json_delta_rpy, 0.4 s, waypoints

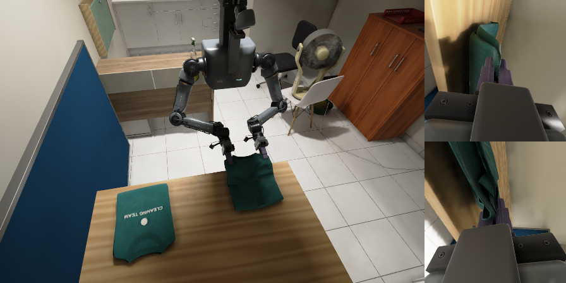R 582 -108 867, 97 1 -25, 25 1 97, 9. L 582 106 867, 97 0 -25, 25 0 97, 10. Base. Camera 1245 -354 1838, -65 13 -75, 19 98 1

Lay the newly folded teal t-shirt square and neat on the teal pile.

{"right": {"position": {"x": 56.8, "y": -0.7, "z": 116.3}, "rotation": {"roll": -0.2, "pitch": 17.6, "yaw": -0.2}, "grip": 0.08}, "left": {"position": {"x": 56.6, "y": 0.4, "z": 116.5}, "rotation": {"roll": -0.2, "pitch": 17.6, "yaw": 0.0}, "grip": 0.08}, "base": {"forward": 0.1, "left": 0.1, "turn_left": 0.0}}
